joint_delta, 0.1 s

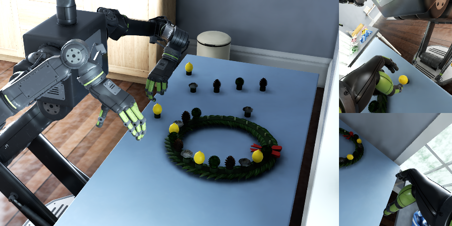R joints 76 89 -38 115 -91 91 -154, 381 -411 1076, 0 0 -100, 100 0 0, 96, tips 15 -12 123, 21 106 124, 4 106 125, -13 107 122, -28 104 102. L joints 49 61 -49 131 105 -79 -46, 282 152 872, 0 -1 -100, 32 95 -1, 42, tips 15 -18 124, 23 -75 125, 6 -75 125, -10 -40 66, -21 -39 59. Torso joints 336. Base. Camera 847 -1455 1775, -26 83 -50, 95 31 2

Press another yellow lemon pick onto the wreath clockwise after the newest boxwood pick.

L490496493495486506494501t500500500i500500500m500500500r500500499l500500500 B500500500
